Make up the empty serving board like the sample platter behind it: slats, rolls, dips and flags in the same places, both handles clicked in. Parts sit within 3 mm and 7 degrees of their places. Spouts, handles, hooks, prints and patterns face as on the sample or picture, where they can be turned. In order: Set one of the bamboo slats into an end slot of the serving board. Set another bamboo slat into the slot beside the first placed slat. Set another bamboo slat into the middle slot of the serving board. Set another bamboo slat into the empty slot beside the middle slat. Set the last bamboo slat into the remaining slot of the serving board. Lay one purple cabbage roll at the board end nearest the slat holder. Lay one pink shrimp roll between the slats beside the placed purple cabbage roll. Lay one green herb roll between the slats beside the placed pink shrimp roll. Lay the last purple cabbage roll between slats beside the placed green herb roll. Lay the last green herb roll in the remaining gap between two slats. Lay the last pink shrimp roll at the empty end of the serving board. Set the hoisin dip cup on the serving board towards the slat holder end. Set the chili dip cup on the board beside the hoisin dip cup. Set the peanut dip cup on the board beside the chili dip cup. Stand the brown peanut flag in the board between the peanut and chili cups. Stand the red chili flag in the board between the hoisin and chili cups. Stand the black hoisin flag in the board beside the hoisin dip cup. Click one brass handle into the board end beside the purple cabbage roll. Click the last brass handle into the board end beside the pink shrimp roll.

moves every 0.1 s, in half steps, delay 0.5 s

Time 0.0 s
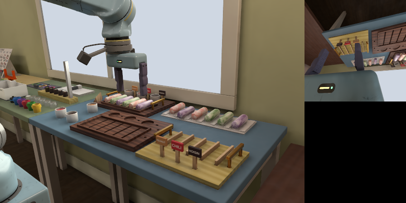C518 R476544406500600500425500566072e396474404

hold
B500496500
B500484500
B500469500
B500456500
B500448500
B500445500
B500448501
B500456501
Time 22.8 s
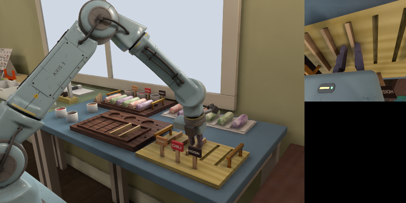C518 R532603438517596520575501434020e462501418

hold
hold
R500494500
R500478500
R494462503
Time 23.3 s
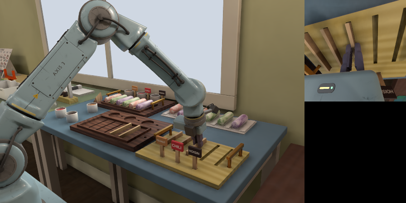C518 R532603438517596520575501434007e462501418

R485454510
R468456519
R445460536
R427464549499500501500
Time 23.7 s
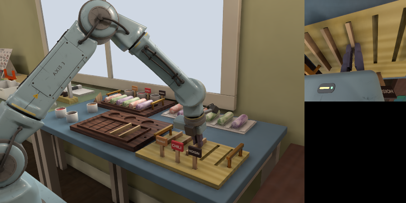C518 R532602438517596520575501434007e461500418

R417470557
R414478557499498501500
R411484557e438476508
R411490560499498501500e441480508
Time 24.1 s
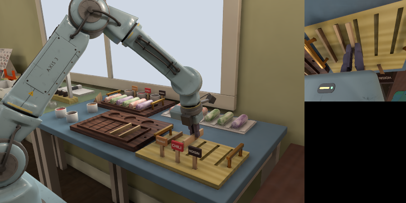C518 R529593441517596520575501434007e455495418

R413492558499498501500
R413496558499498501500
R411500557
R413502558499498501500
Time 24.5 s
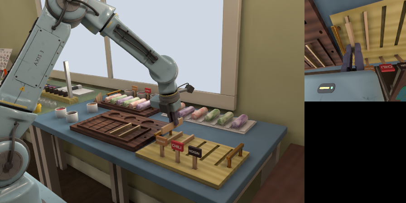C518 R508586453516597520576501435007e437487421

R413504558
R411510560499498501500
R413516558497498503500
R420522554
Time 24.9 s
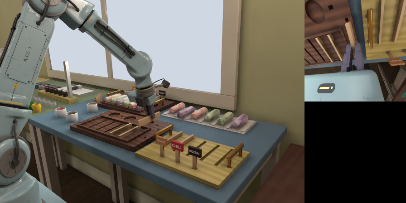C518 R491585464515597519577501436007e427485423

R435528543e460516534
R453532530e464518535
R472528518e477516528
R490520507500498500500e492512517
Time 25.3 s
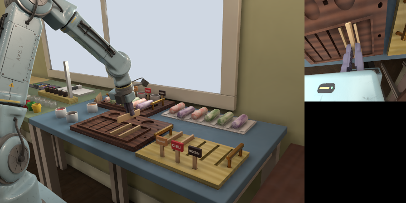C518 R471586477514597518577500437007e415484427

R499510501
hold
hold
hold
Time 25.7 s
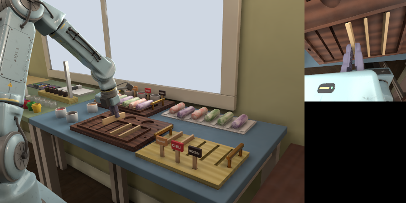C518 R456592486513598517578501437007e406488435

R500502500
R499506499
R499514499
R500520500
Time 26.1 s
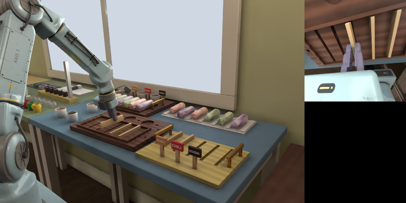C518 R455595487513598517578501437007e405489437

R501518499
R499514499
R500510500
R503508503
R503508503503500500500
